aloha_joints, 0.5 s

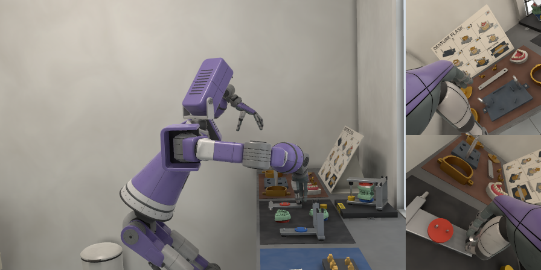R joints 121 37 -102 98 103 -43 -26, 513 -18 29, 0 -1 -100, 18 98 -1, 8, tips 15 36 124, 22 58 125, 4 60 125, -12 54 122. L joints -32 73 113 124 100 -98 19, 319 419 292, 0 0 -100, -100 0 0, 96, tips 15 12 123, 21 -106 124, 4 -106 125, -13 -107 122. Torso joints 338. Base. Camera 344 -1876 558, -11 99 -12, 99 11 -6
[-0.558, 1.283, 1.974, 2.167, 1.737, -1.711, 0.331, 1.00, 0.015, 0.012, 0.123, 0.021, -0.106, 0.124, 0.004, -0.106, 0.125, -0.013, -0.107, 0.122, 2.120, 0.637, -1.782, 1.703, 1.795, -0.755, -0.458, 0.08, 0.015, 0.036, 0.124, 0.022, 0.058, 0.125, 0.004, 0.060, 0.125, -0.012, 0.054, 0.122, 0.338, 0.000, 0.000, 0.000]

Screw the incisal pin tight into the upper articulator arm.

[-0.559, 1.281, 1.971, 2.168, 1.736, -1.709, 0.330, 1.00, 0.015, 0.012, 0.123, 0.021, -0.106, 0.124, 0.004, -0.106, 0.125, -0.013, -0.107, 0.122, 2.204, 0.632, -1.906, 1.979, 0.965, -0.828, 0.948, 0.00, 0.018, 0.051, 0.119, 0.020, 0.050, 0.122, 0.004, 0.053, 0.123, -0.012, 0.054, 0.122, 0.339, 0.000, 0.000, 0.000]
